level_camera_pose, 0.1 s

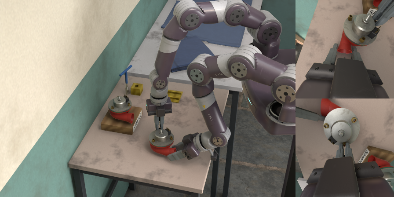R 13 1187 1442, -1 100 -1, -98 -1 -17, 8. L 69 1242 1337, -74 61 27, 35 1 94, 46. Base. Camera 1269, -2 59 81, 100 3 0
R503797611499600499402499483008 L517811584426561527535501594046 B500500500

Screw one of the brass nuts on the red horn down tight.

R505797611500600499407500535000 L517811584426561527534500594038
